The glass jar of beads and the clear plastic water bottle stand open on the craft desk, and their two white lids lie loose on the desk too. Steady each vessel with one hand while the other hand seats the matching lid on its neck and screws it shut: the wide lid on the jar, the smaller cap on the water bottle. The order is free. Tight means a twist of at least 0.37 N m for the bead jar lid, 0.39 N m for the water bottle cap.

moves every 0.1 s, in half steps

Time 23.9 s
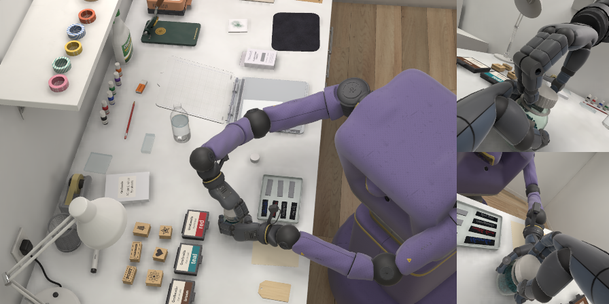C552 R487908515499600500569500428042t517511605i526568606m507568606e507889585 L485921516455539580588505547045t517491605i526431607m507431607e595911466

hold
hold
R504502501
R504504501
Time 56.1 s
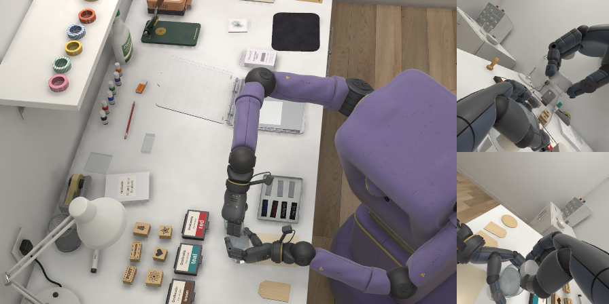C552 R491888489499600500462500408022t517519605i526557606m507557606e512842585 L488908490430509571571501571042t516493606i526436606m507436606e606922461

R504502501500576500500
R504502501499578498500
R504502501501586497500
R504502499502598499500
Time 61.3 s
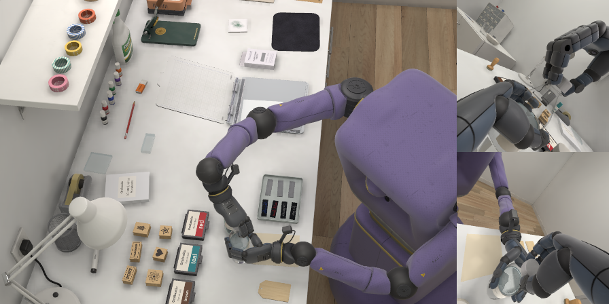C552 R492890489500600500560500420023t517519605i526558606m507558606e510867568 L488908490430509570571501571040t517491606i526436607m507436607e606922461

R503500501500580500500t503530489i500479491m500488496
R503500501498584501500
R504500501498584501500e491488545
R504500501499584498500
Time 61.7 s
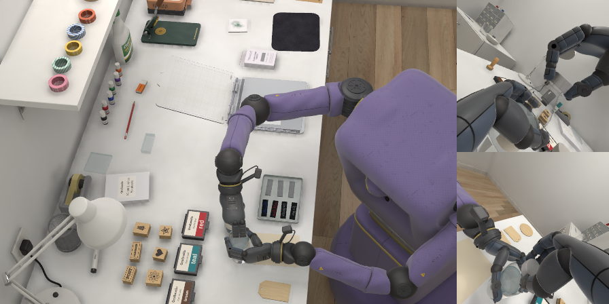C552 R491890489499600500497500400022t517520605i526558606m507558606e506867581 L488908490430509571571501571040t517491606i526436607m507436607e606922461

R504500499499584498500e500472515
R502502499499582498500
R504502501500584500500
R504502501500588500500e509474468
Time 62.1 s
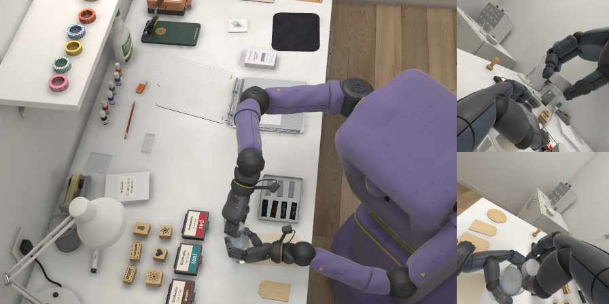C552 R492890489500600500440500420022t514520605i526558607m507558607e507861582 L488908491430508571571501570039t517491606i526437607m507437607e606922461

R503500501500578500500
R501500502500564500500t509529489i500478490m500487495
R501502502502558499500
R501500502502556499500
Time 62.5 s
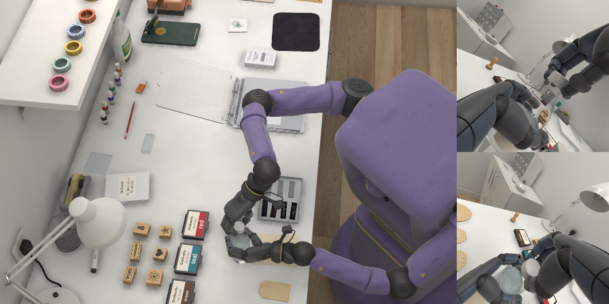C552 R492890489499600500409499458021t510521605i526557606m507557606e509857575 L488908491430508571571501570038t516491606i526437607m507437607e606922460

R503500503502556499500t514529489
R503500503500554500500e516488459
R503500503500536500500t518529489
hold
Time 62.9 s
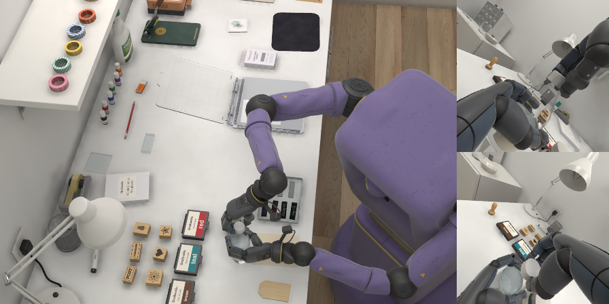C552 R492890489499600500401499490019t507522604i526557606m507557606e511855568 L488908491430508571572501570037t516491606i526438606m507438607e606922460

Lt500481499m500509498
R503500501502504499500t521529489
hold
R503500501502500499500
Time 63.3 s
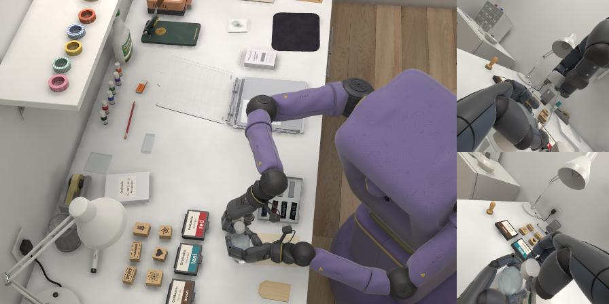C552 R492890489499600500400499491019t508522604i526557606m507557606e511855568 L488908491431508571572501570038t516491606i526438607m507438607e606922460

R503498501502474499500t522530488
R503498501502444499500 Lt500484499i500514495m500507498
R501496504500434500500 Lt500494500i500506498m500502499
R503496501500438500500 Lt500501500i500499500m500499500
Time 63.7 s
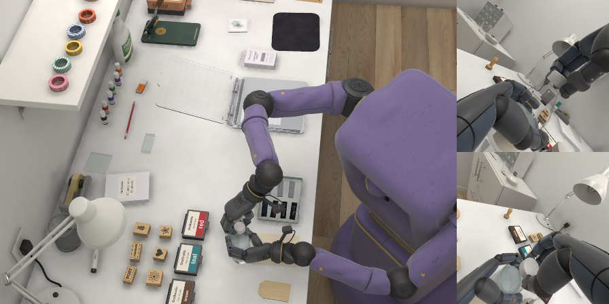C552 R491890489500600500409500459022t516520605i526557607m507557606e509857575 L488908491430508571571501570039t516492606i526438607m507438607e606922460

R504496499500460500500 Lt500502500i500497500m500497500
Rt511531488m500488496 Lt500503500i500496500m500496500
R504496501500498500500 Lt500513500i500480500m500480500
Lt501516498i500473500m500472500
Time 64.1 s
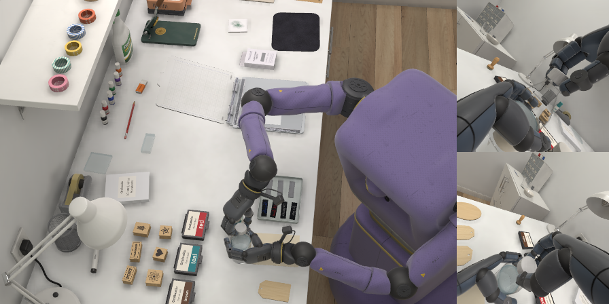C552 R491890489500600500418500443024t524519606i526558607m507558607e508858578 L488908490430509571571501571055t516501606i526430607m507430607e606923461

Lt502516496m500476499
Rt503531489 Lt502510496i500489499m500489499
Lt502506497
R502496499t501531489 L503494501
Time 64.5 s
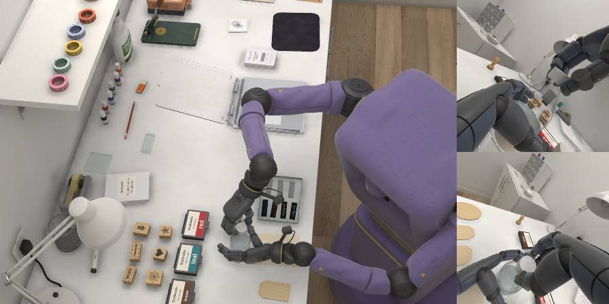C552 R491889489500600500418500443024t526518606i526558607m507558607e508858579 L488908490430509570571501571083t518516602i526408607m507408607e606923461

R501478502 L512494492t500499500
R497456503 L524492478t499497502
R481430512t501531489e507468502 L544486459t499495503
R462416525 L556476446t499495502
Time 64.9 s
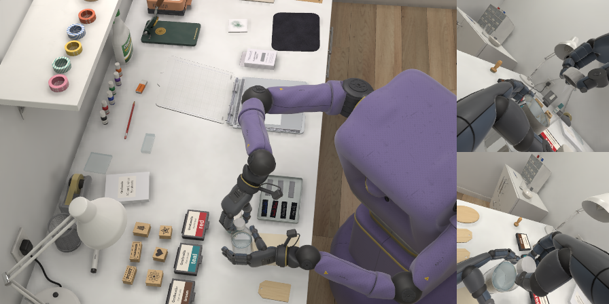C552 R489882490500600500418500443024t525518606i526558607m507558607e508855579 L493907485430509570571501571083t518515603i526408607m507408607e610923456

R448414535500498500500t500531489 L563460442e546486428
R445424539 L560446445e544474427
R444436554500498500500 L555436449e535466432
R446450568 L547434456e528464443
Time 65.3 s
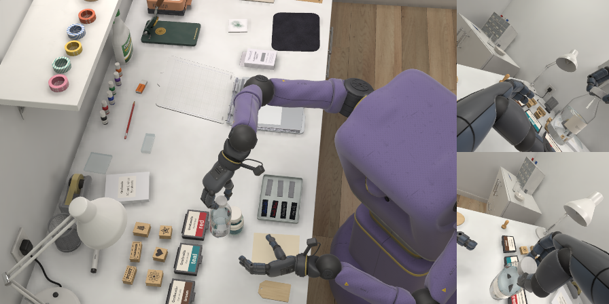C552 R477866499500600500419500442024t521519606i526558607m507558607e509849583 L505897473429509570571501571083t517511604i526408607m507408607e620919441

R451472583501498502500 L534444468e518468458
R459486589 L522460483
R461494594500498500500 L512478492
R463496594500498500500
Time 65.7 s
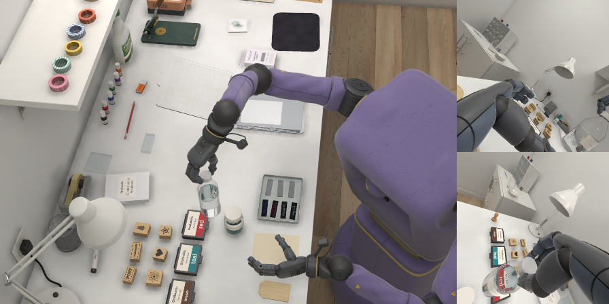C552 R467863518500600501419500441024t521519606i526558607m507558607e508851597 L510888468429509570571501571083t517511604i526408607m507408607e623915435

R463496594500498500500t503531489e504514566
R465496593500498500500 L503496501
R465494593500498500500
R462496592500498500500
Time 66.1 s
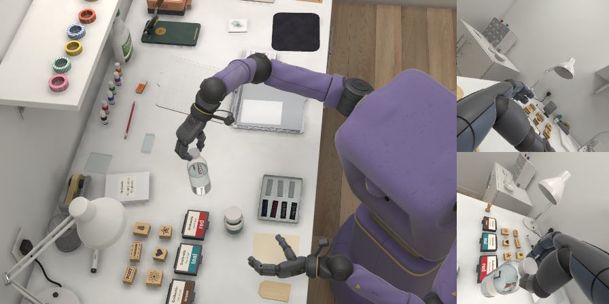C552 R459863538500600500420500440023t518519606i526558607m507558607e510854611 L510888468430508570571501571083t517511604i526408607m507408607e623914435

R462496592
R464494591500498500500
R463494594
R463494594500498500500e512502532
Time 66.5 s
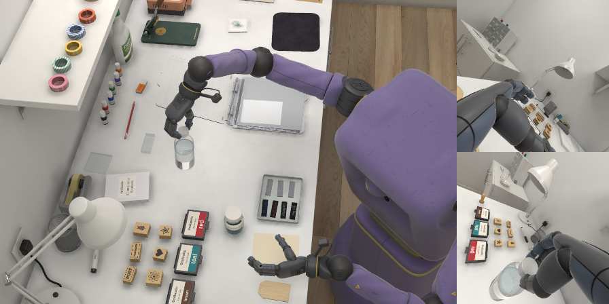C552 R451863556500600500421500438023t517519606i526558607m507558607e512857620 L510888468430509570571501571083t517511604i526408607m507408607e623914435

R463496594
R464494591501498502500
R468500590
R473510593
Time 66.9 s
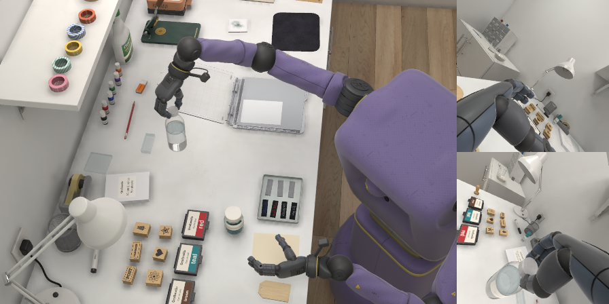C552 R442863579499600500422500437023t517519606i526558607m507558607e514857626 L510888468430508570571501571083t517511604i526408607m507408607e623915435

R486528586500498500500
R500548580
R511562574500498500500
R517568566
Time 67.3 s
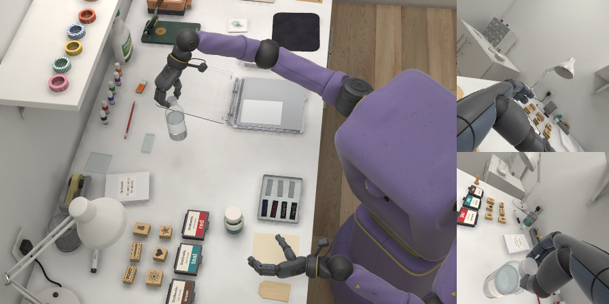C552 R440874597500600500423500436023t517519606i526558607m507558607e519863636 L510888468430509570571501571083t517511604i526408607m507408607e623915435

R516568550500498500500
R512566536
R508550518
R506530506
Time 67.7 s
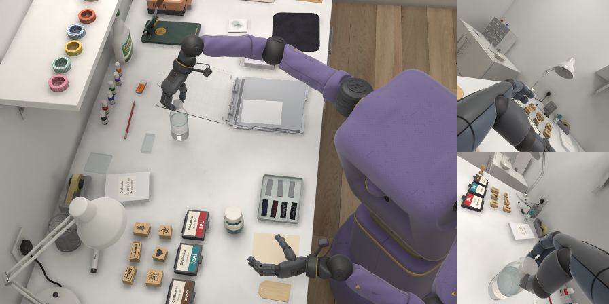C552 R442888605500600500424500436023t517519606i526558607m507558607e525869645 L510888468430509570571501571083t517511604i526408607m507408607e623915434

R504510499
R502500499
Rt508531489
hold
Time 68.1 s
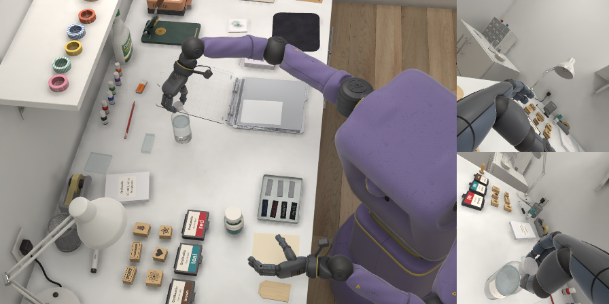C552 R443890605500600500424500435023t517519606i526558607m507558607e525869645 L510888468430508570571501571083t517511604i526408607m507408607e623915435

Rt507527491i500481491m500489496
Rt503513497i500491497m500495499
Rt499500500i500501500m500501500
Rt500498500i500503500m500503500
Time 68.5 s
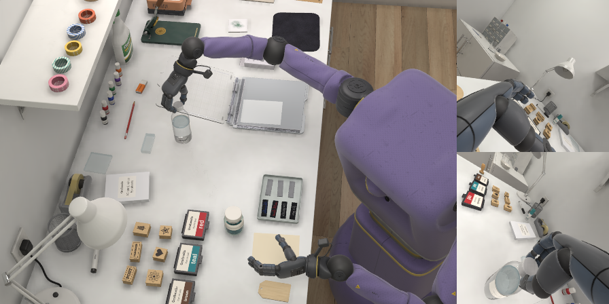C552 R442890605500600500424500435024t517518606i526558607m507558607e525869645 L510888468430509570571501571083t517511604i526408607m507408607e623915435

Rt500496500i500505500m500505500
Rt500489500i500512500m500511500
Rt500487499i500516499m500513499
Rt500492500i500511500m500510500
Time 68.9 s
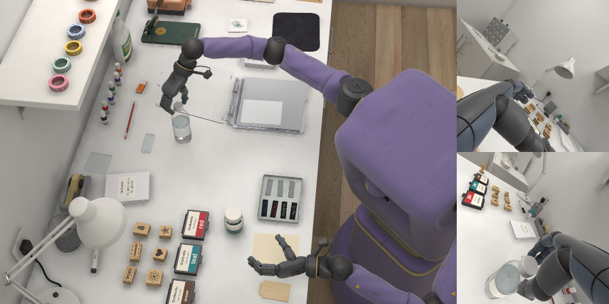C552 R442890605500600500424500436045t517509606i526570607m507570607e525869645 L510888468430509571571501571083t517511604i526408607m507408607e623915435

Rt500497500i500505500
Ri500501500m500501500
Rt500501500
hold
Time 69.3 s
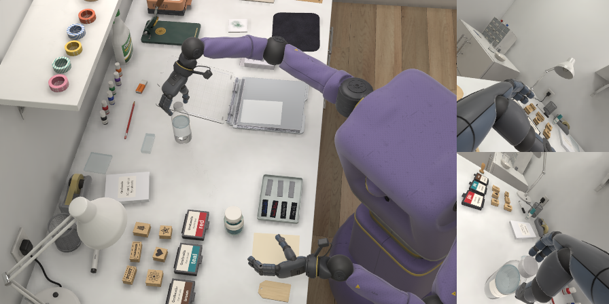C552 R442890605500600500424500436053t517506606i526574607m507574607e525869645 L510888468430508570571501571083t517511604i526408607m507408607e623915435

hold
R504494499
R504492499
R504480499
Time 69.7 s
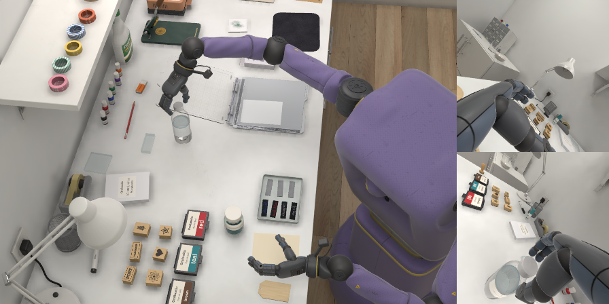C552 R443889605500600500424500436053t517506606i526574607m507574607e525869645 L510888468430509570571501571083t517511604i526408607m507408607e623915435

R503466501
R505442509501500502500
R507420521502500506500
R508406533501500508500e491472486
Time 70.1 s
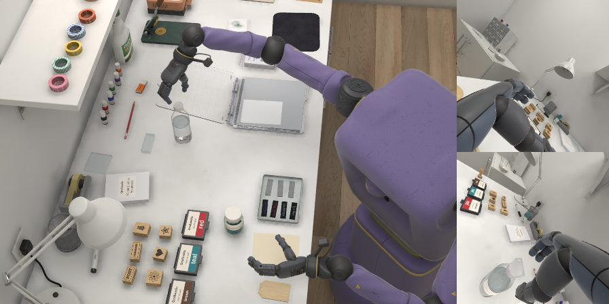C552 R443876608497600500424498436053t517506606i526574607m507574607e524867643 L510888468430508570571501571083t517511604i526408607m507408607e623915435

R509404541501500508500e491466484 Le501492502
R511404547501500508500
R510408545502500508500
R510406545501500508500
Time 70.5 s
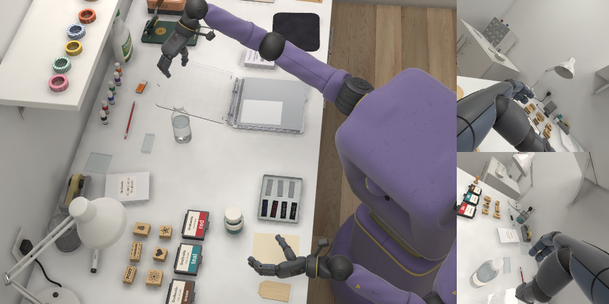C552 R444856618491600501424494435053t517506606i526574607m507574607e522859640 L510888468430509570571501571083t517511604i526408607m507408607e623914435

R513408546501500508500
R522416543501500508500
R535432531502500508500
R533474504502500508500
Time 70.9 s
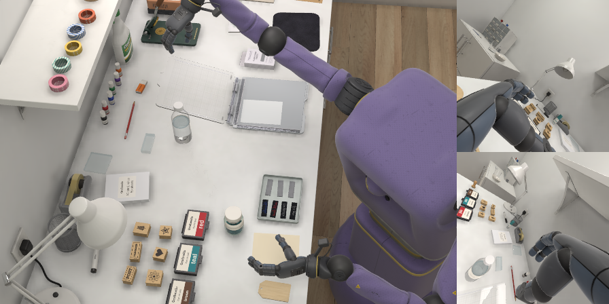C552 R449841626486599501425490435053t517506606i526574607m507574607e522850636 L510888468430508570571501571083t517511604i526408607m507408607e623914435

R522524472501500508500
R512558452501500508500
R507570443501500508500
R507576437500500506500
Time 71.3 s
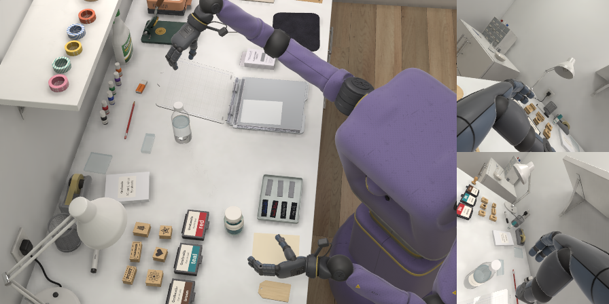C552 R450854616480598502425486435053t517506606i526574607m507574607e526862645 L510888468430509570571501571083t517511604i526408607m507408607e623914435

R507578437500500506500
R508568445498500507500
R514546460
R517526476499500503500
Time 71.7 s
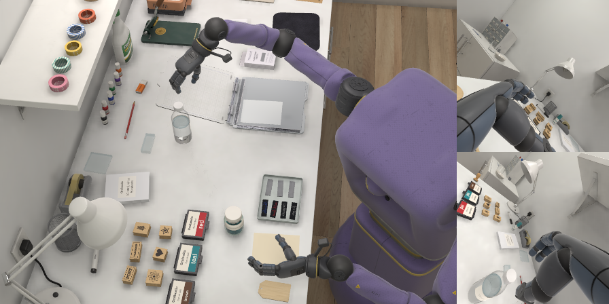C552 R452867605476597502426483435053t517506606i526574607m507574607e532867652 L510888468430509570571501571083t517511604i526408607m507408607e623914435

hold
R506500498
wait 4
R502494499
R501492497
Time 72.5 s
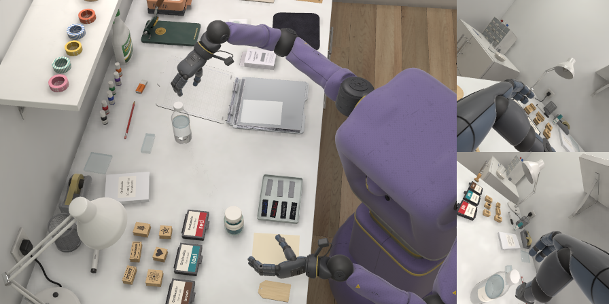C552 R453868605476597501426482435053t517506606i526574607m507574607e533868653 L510888468430509570571501571083t517511604i526408607m507408607e623914435

hold
hold
hold
hold
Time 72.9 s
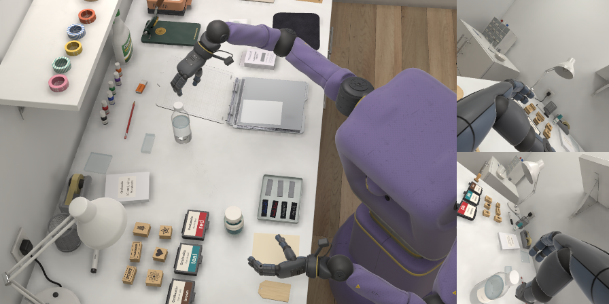C552 R453867604476597501426482435053t517506606i526574607m507574607e533868653 L510888468430509570571501571083t517511604i526408607m507408607e623914435

hold
hold
hold
hold
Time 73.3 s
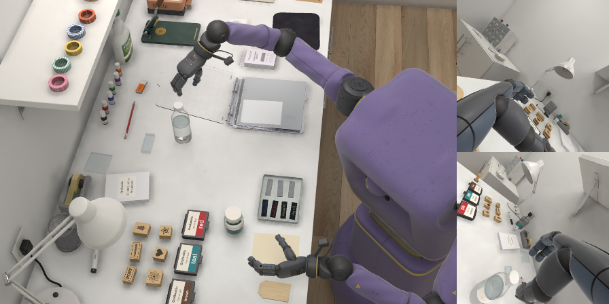C552 R453867604476597501426482435053t517506606i526574607m507574607e533868653 L510888468430509570571501571083t517511604i526408607m507408607e623914435

done
